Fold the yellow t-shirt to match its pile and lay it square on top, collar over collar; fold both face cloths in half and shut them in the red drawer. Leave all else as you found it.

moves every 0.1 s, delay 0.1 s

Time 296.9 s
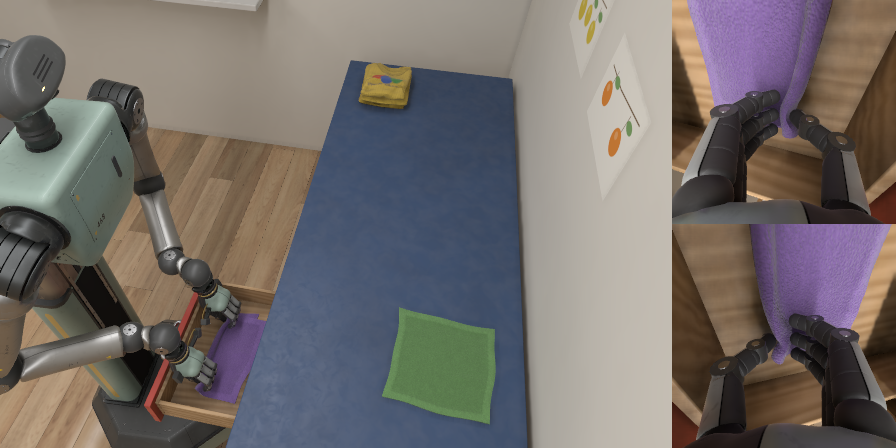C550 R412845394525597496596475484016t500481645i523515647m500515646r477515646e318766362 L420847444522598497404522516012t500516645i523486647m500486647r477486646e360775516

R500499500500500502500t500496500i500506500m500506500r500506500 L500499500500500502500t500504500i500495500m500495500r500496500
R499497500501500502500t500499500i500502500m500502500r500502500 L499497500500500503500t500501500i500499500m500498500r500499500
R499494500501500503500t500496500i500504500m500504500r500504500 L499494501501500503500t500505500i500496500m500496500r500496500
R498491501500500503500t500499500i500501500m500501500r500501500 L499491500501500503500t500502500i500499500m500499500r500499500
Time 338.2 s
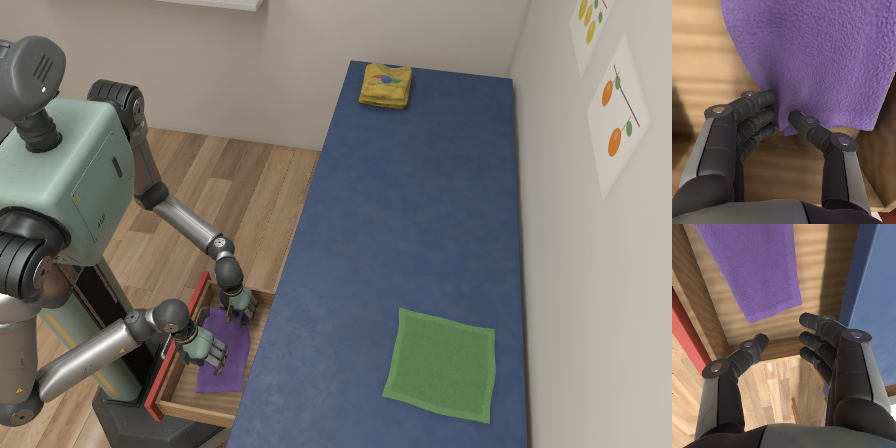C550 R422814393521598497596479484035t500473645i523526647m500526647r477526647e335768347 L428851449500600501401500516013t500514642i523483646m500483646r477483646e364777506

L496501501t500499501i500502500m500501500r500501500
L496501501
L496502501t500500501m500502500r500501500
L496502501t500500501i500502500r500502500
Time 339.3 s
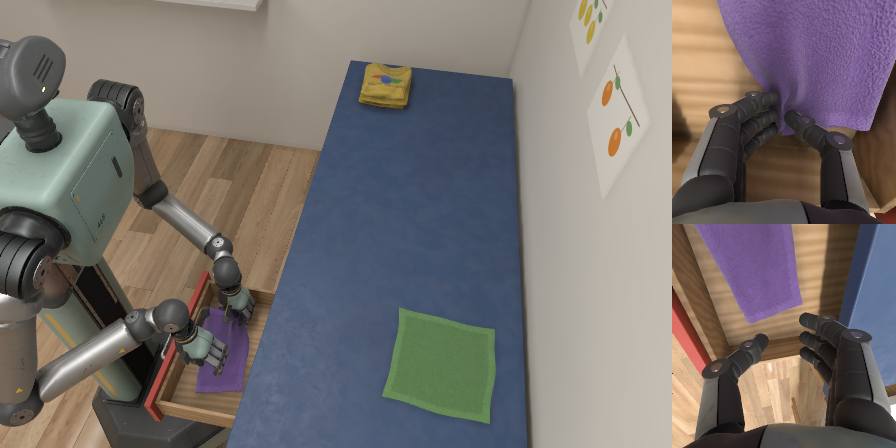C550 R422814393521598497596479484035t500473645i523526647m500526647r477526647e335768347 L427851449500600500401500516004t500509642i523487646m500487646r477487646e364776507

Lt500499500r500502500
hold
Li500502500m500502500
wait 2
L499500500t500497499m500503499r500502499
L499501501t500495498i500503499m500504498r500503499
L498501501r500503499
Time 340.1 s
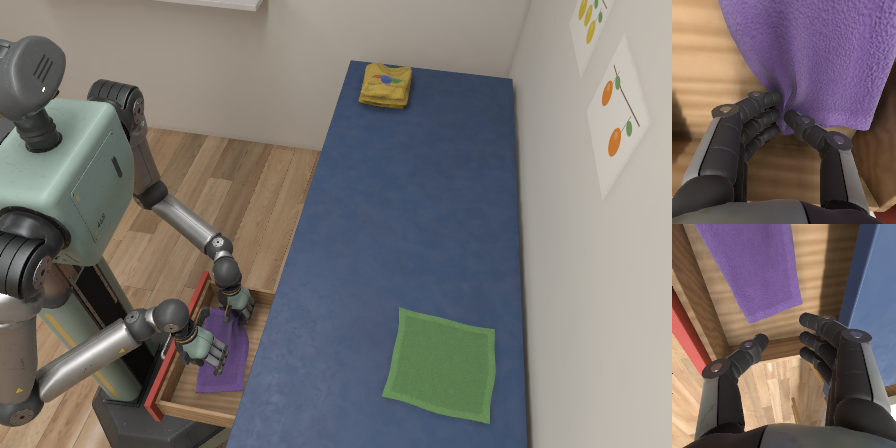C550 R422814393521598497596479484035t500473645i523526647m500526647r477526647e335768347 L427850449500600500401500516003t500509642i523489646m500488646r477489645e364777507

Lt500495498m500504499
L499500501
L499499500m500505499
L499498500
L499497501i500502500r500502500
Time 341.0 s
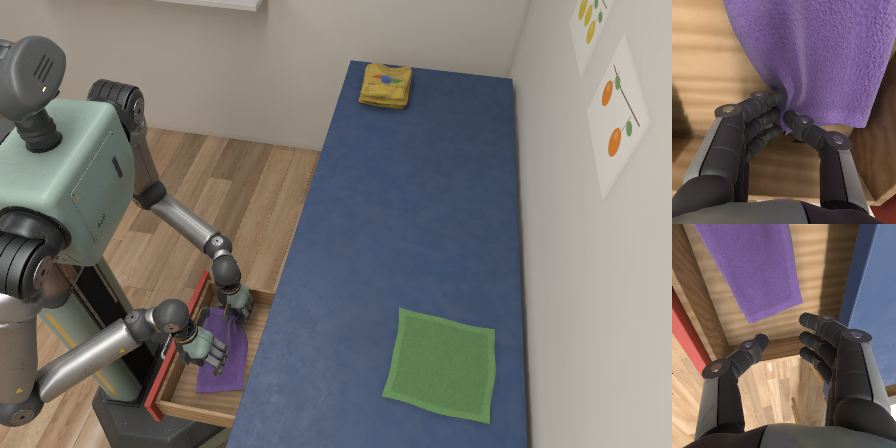C550 R422814393521598497596479484035t500473645i523526647m500526647r477526647e335768347 L426849449500600500401500516002t500508642i523492645m500488646r477492645e363776507

L504496499t500494498i500502499r500501500
L504496499m500507498
L504496499r500501500
L504496500r500501500
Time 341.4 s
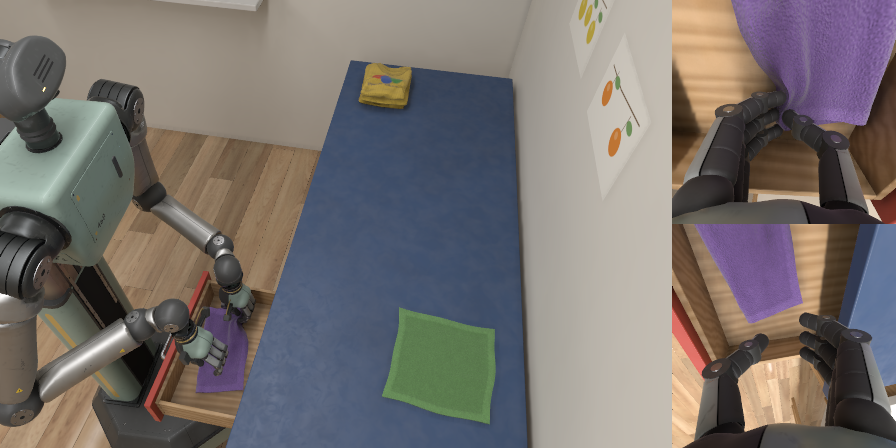C550 R422814393521598497596479484035t500473645i523526647m500526647r477526647e335768347 L428848449500600500401500516001t500507643i523493644m500488647r477493645e363777505

Li500501500
Lt500494497
Li500501500r500501499
hold
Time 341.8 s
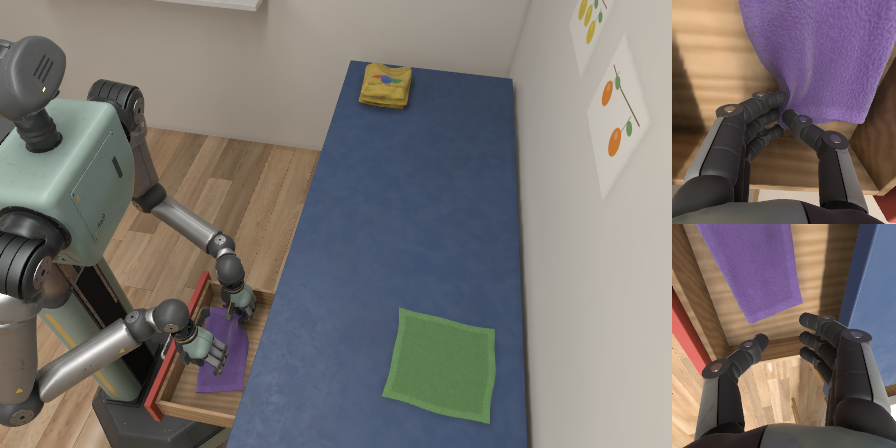C550 R422814393521598497596479484035t500473645i523526647m500526647r477526647e335768347 L429847449500600500401500516001t500507643i523494644m500488647r477494645e363777504

Li500501500m500508498r500501500
L500499500
L501500500500500499500
L503500499500501499500
L505501499499502498500t500493497i500501500
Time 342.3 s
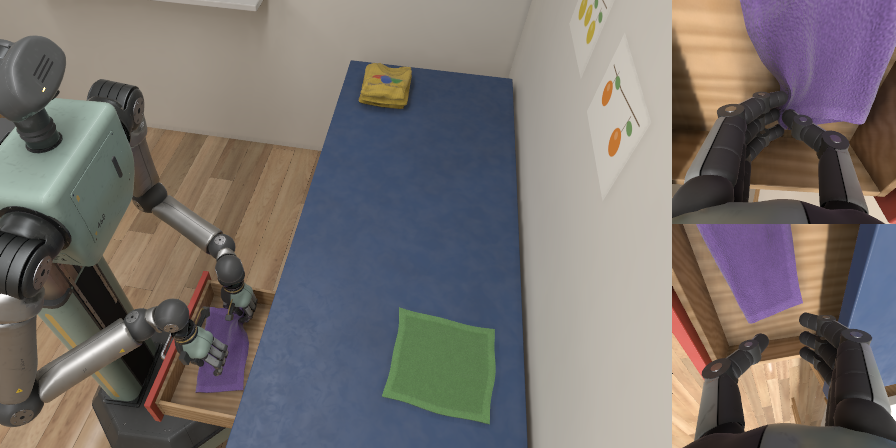C550 R422814393521598497596479484035t500473645i523526647m500526647r477526647e335768347 L430847449501600501401501517001t500507643i523495645m500488647r477495645e364777504

L507501498
L509501497499502497500
L510500496499502497500m500508497r500501500
L510501497499502497500
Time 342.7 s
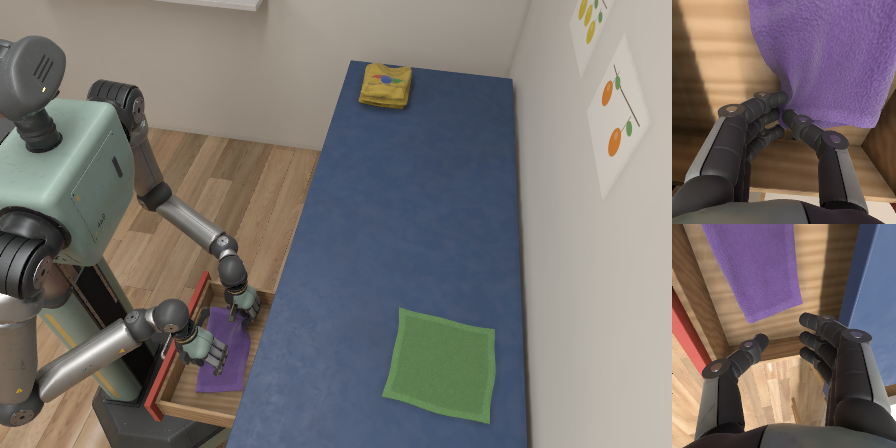C550 R422814393521598497596479484035t500473645i523526647m500526647r477526647e335768347 L434847447504600500402504520001t500507643i523495645m500488647r477495645e367777506

L510501496499502497500
L510500496500502497500m500509497
L510500495500502497500i500501500
L510500495499502497500
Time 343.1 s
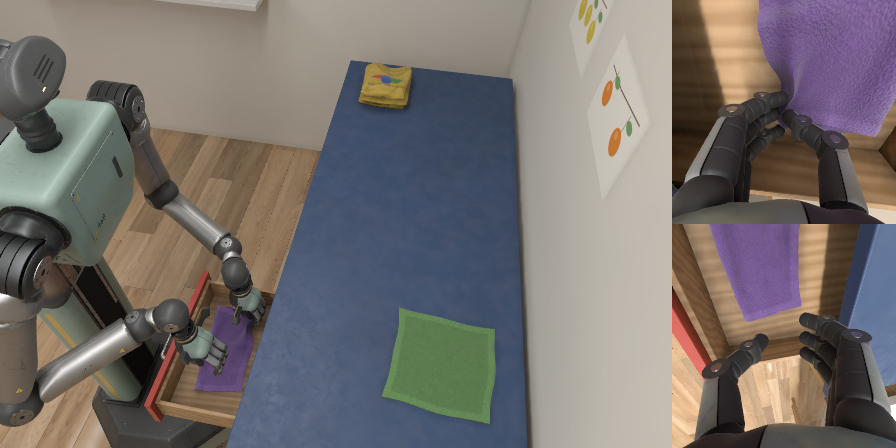C550 R422814393521598497596479484035t500473645i523526647m500526647r477526647e335768347 L439848446508600499403508522001t500507643i523495645m500488647r477495645e372777507

L509500496499502497500
L509499496500502497500
L507500496500502497500
L506500497499502498500t500493497
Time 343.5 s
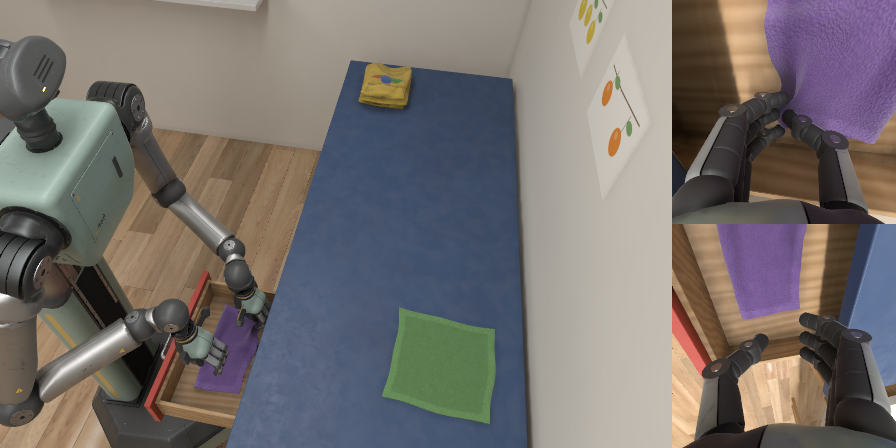C550 R422814393521598497596479484035t500473645i523526647m500526647r477526647e335768347 L443848444512599498404512525001t500507643i523496645m500488647r477495645e377776509

L504499498
hold
hold
hold
L498498501
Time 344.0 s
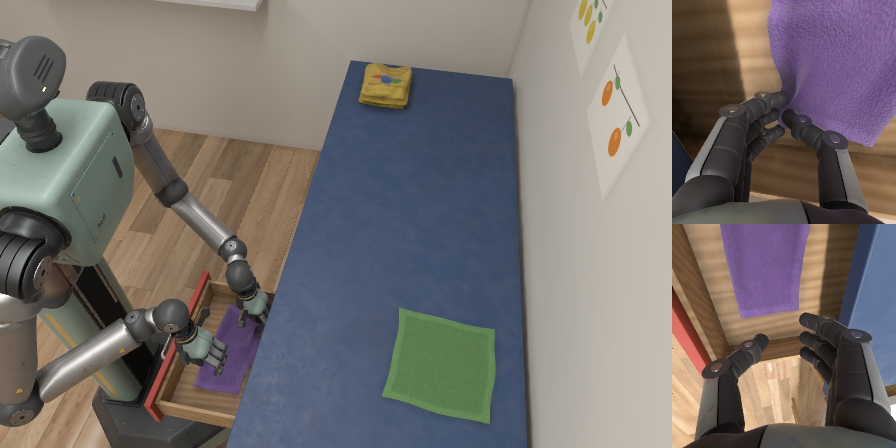C550 R422814393521598497596479484035t500473645i523526647m500526647r477526647e335768347 L445848443513599497405514526001t500506643i523496645m500488647r477495645e379776509

L497496501500499500500
L496493502500499501500
L494491502500499502500
L492489503501498503500
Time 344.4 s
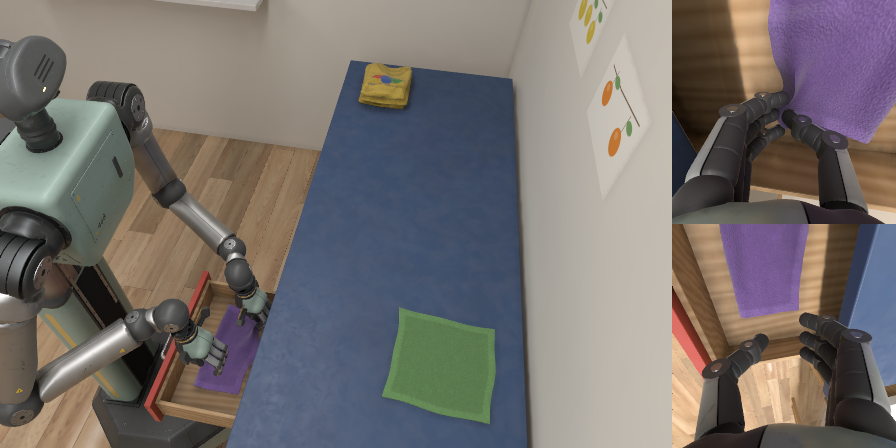C550 R422814393521598497596479484035t500473645i523526647m500526647r477526647e335768347 L444846443512599497404513525001t500506643i523496645m500488647r477495645e377776508

L491489504501497503500
L489489504501498503500
L489489504501498503500
L489489504500497503500
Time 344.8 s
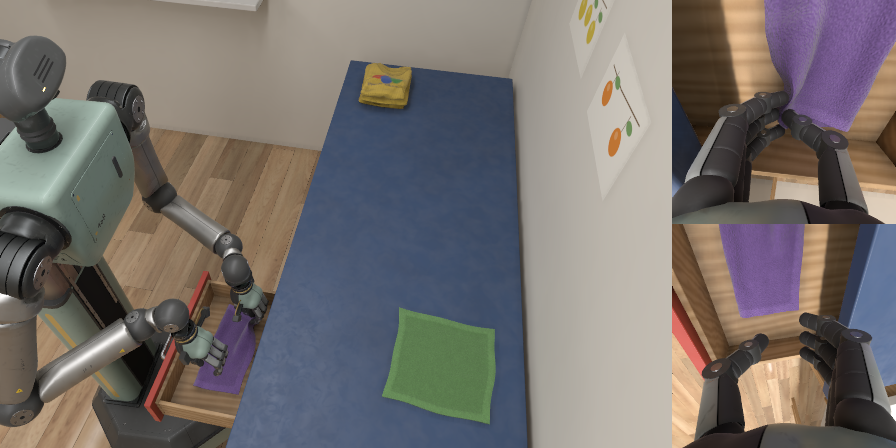C550 R422814393521598497596479484035t500473645i523526647m500526647r477526647e335768347 L439841445508600499403508522001t500506643i523496645m500488647r477495645e371777504

L488489505500497503500
L486489505501498503500
L485490505501498502500
L485491505501497502500
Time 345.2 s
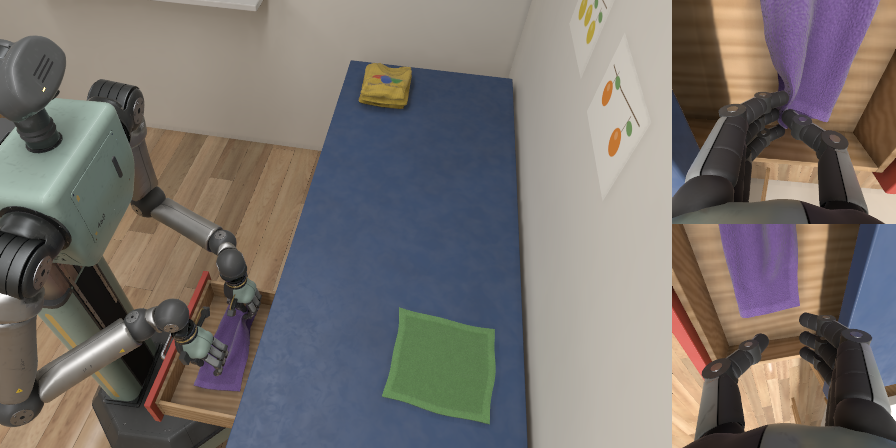C550 R422814393521598497596479484035t500473645i523526647m500526647r477526647e335768347 L434837446504600499402504519001t500507643i523496645m500488647r477495645e363777500

L486492505501497502500
L489493503500498502500
L492495503500499502500
L495498502
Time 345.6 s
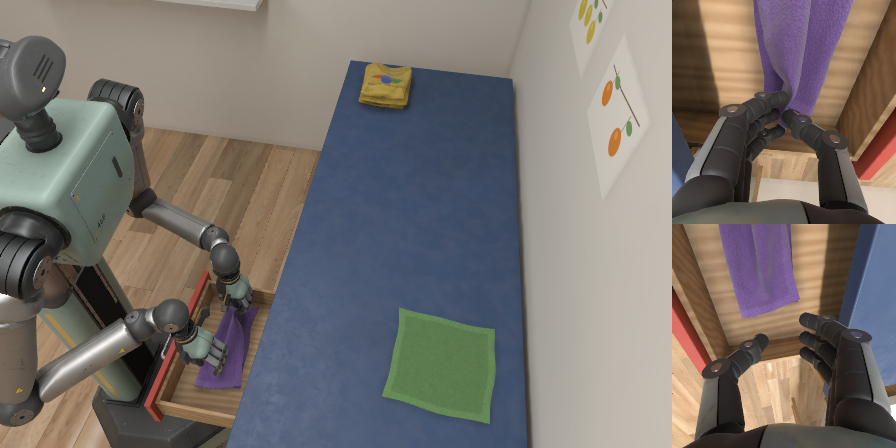C550 R422814393521598497596479484035t500473645i523526647m500526647r477526647e335768347 L429834448501600500401501515001t500507643i523496645m500488647r477495645e357776499

hold
hold
hold
L497497501
L495495502500499500500
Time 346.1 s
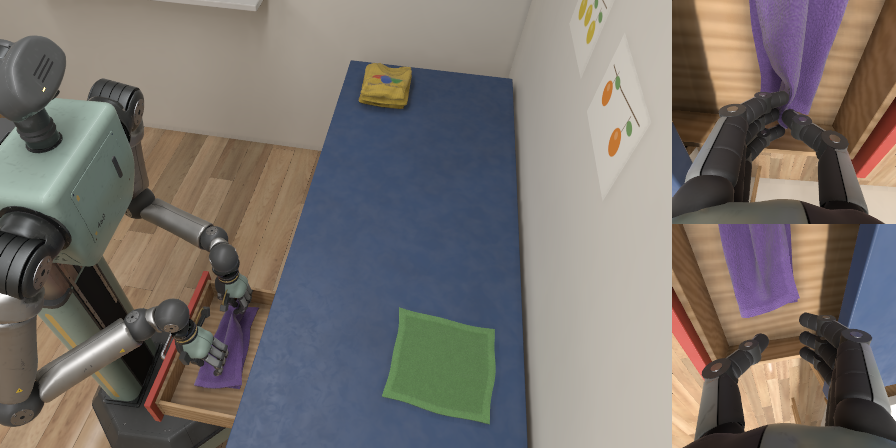C550 R422814393521598497596479484035t500473645i523526647m500526647r477526647e335768347 L428833448500600500401500515001t500507643i523496645m500488647r477495645e356776498

L492493502500498500500
L490492503500498500500
L488492503500498500500
L487493504500498500500e488498501
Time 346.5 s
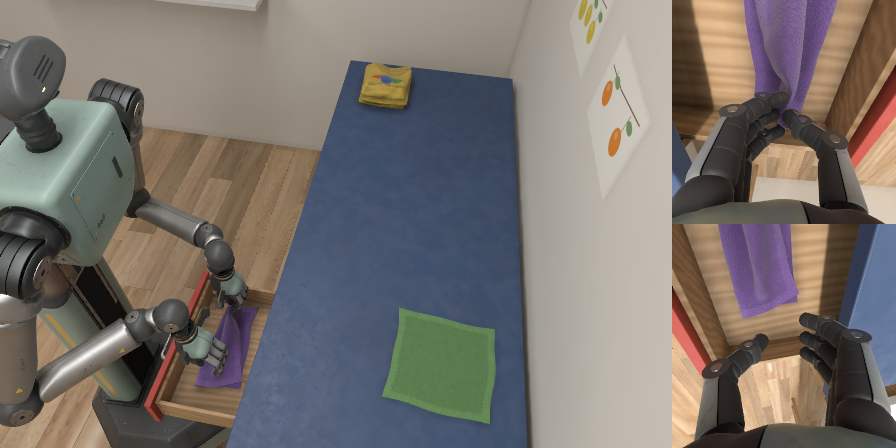C550 R422814393521598497596479484035t500473645i523526647m500526647r477526647e335768347 L424830449500600500401500513001t500507643i523496645m500488647r477495645e353776498

L487494504500498500500
L488495504500498500500
L487498504500498500500
L487499504500498500500
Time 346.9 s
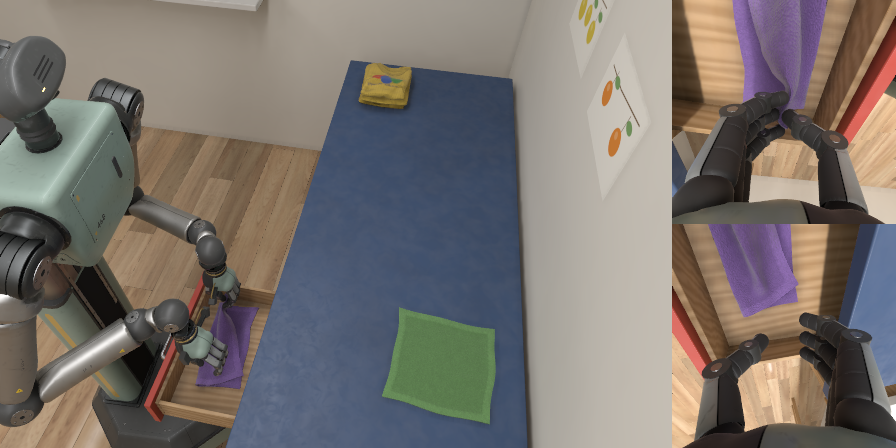C550 R422814393521598497596479484035t500473645i523526647m500526647r477526647e335768347 L419828450500600500400500510001t500507643i523496645m500488647r477495645e348775500

L487500504
L487500504500499500500
L487500504499498500500
L489501503
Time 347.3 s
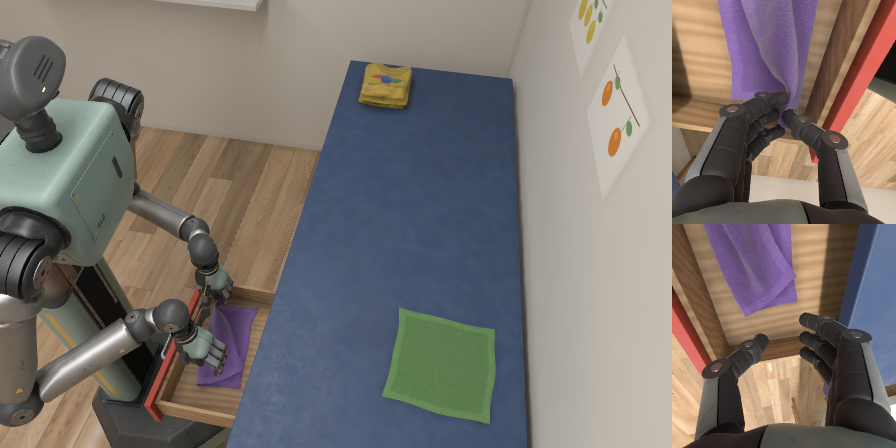C550 R422814393521598497596479484035t500473645i523526647m500526647r477526647e335768347 L414828451500600500400500507001t500507643i523496645m500488647r477495645e345774504

L494501502500499500500
L498502502
L500504502
L501507502
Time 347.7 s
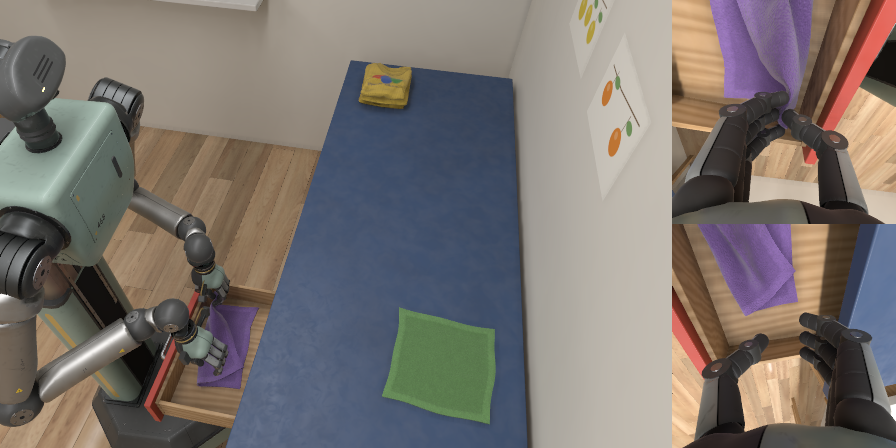C550 R422814393521598497596479484035t500473645i523526647m500526647r477526647e335768347 L411829452500600500400500506001t500506643i523496645m500488647r477495645e343773507

L502508502
L503508502
L504508501
L506508501
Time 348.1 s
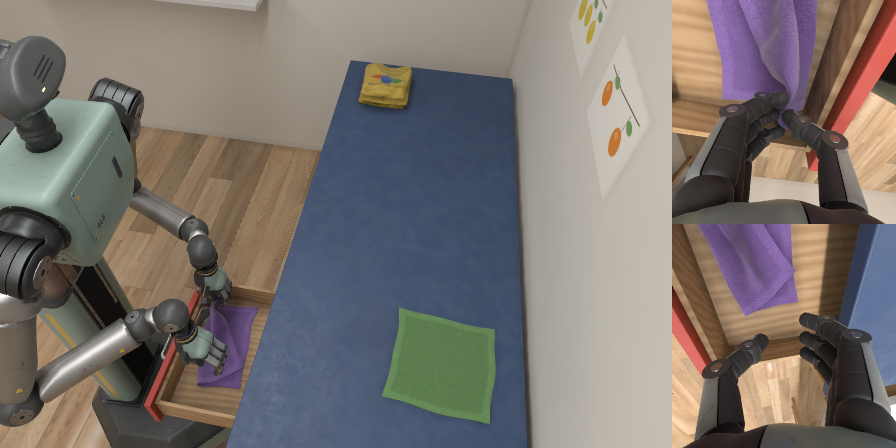C550 R422814393521598497596479484035t500473645i523526647m500526647r477526647e335768347 L413833453500600500400500506001t500506643i523496645m500488647r477495645e345773508

L507508501
L508507500500501500500
L508507499
L509507499
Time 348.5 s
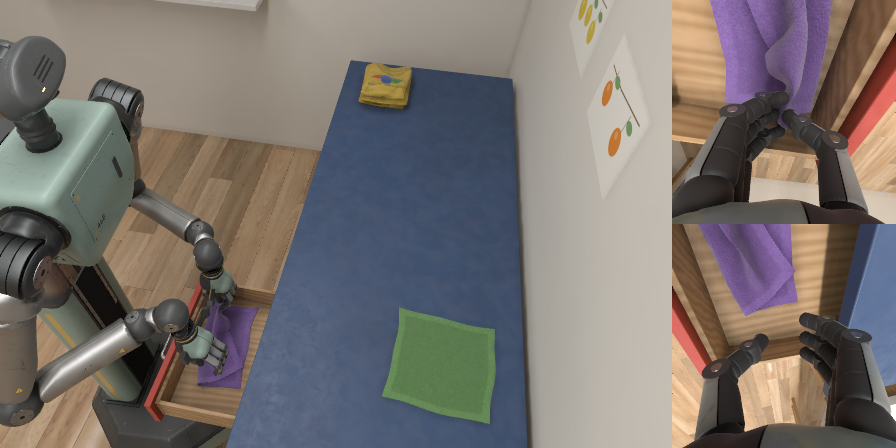C550 R422814393521598497596479484035t500473645i523526647m500526647r477526647e335768347 L416837453500600500400500507001t500506643i523496645m500488647r477495645e348774508

L508507500500501499500
L508507500
L507507500
L507506499
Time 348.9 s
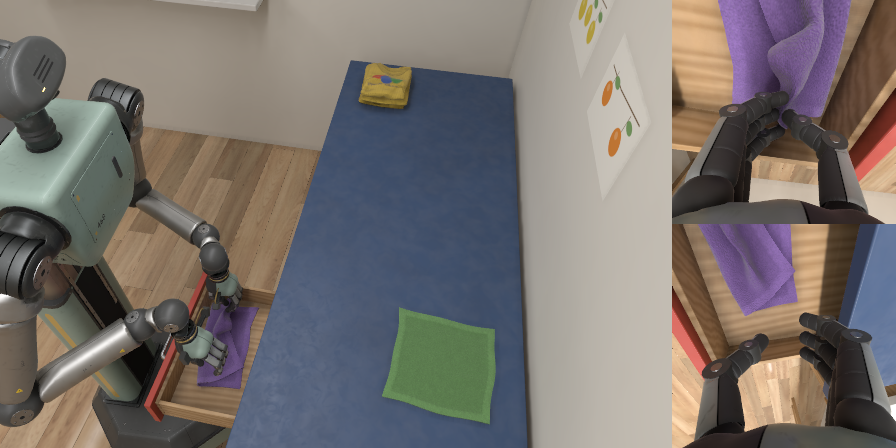C550 R422814393521598497596479484035t500473645i523526647m500526647r477526647e335768347 L420840453501600500400501508001t500506643i523496645m500488647r477495645e352775508

L507506499500501500500
L507506500
L507505500
L506504500
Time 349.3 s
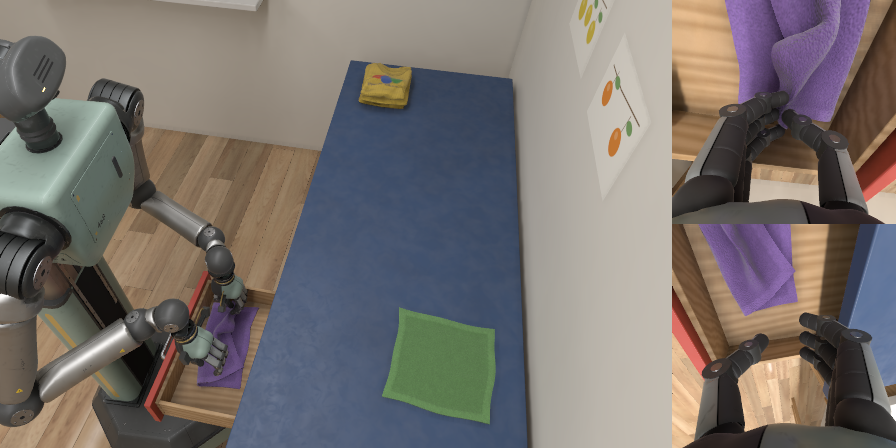C550 R422814393521598497596479484035t500473645i523526647m500526647r477526647e335768347 L423843453500600500400500509001t500506643i523496645m500488647r477495645e355776507

L504503500
L502502500500501500500
hold
hold
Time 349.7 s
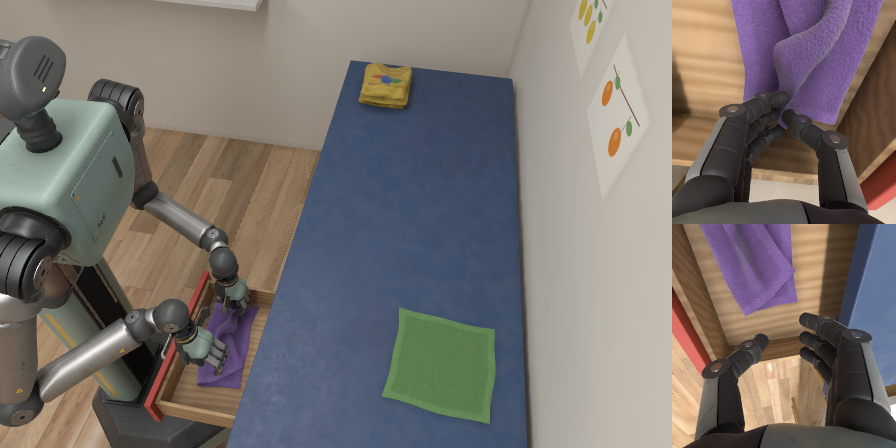C550 R422814393521598497596479484035t500473645i523526647m500526647r477526647e335768347 L425844452500600500400500509001t500506643i523496645m500488647r477495645e357776507

hold
R499501501499498500500 L500500500
R500504501499496499500t500502500i500498500m500498500r500498500 L501500500
R500507501499494499500 L502500500
R500509502498492499500t500503500i500498500 L502501500
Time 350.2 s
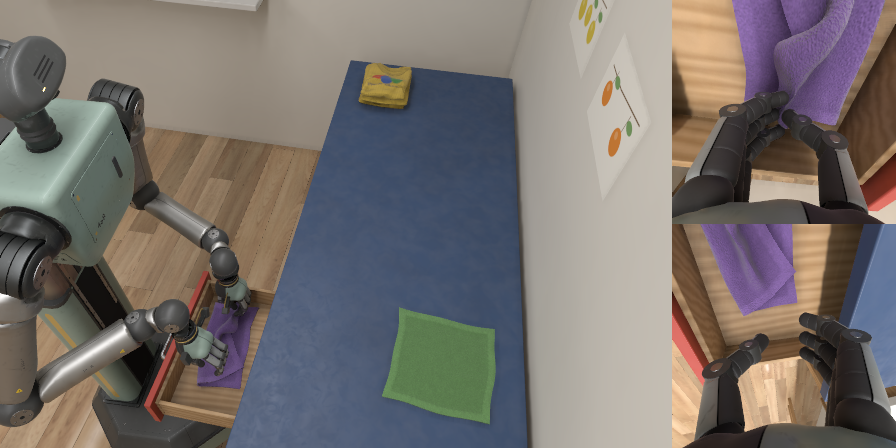C550 R422816393522598496597478488034t500473645i523525647m500525647r477525647e335768347 L426844452500600500400500510001t500506643i523496645m500488647r477495645e357776506

R501510502497491498500t500503499 L502501501
R501511501497490498500t500506498i500497499m500497499r500497499 L502501501
R501511502497489499500t500503500i500496500m500497500r500497500 L502501500
R501511503497489499500t500502500i500498500m500498500r500499500 L502501500499501500500
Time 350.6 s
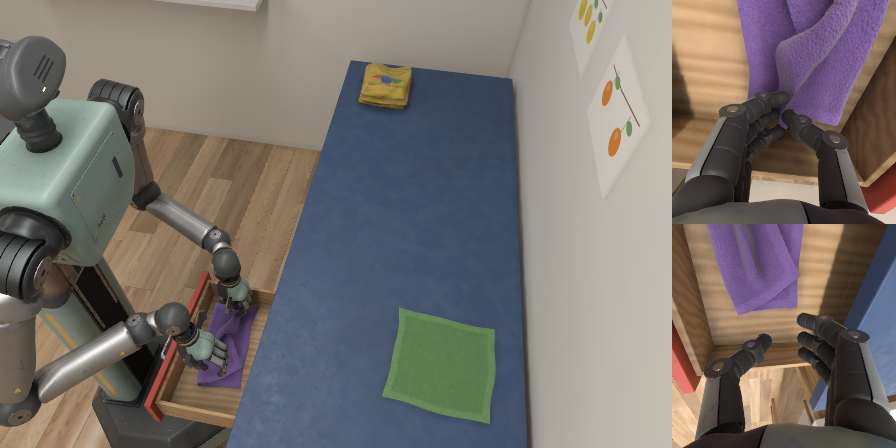C550 R423820393524597496597476503028t500477644i523523647m500523646r477523646e334768347 L427845452500600500400500510001t500506643i523496645m500488647r477495645e358776506

R501510503497489498500t500505498i500497499m500497499r500497499 L502501500
R501510502497489498500t500502500i500498500m500498500r500498500 L502502500
R502510503497490498500t500503500i500496500m500496500r500496500 L502502500
R502510504497490498500t500502501i500496500 L502501500
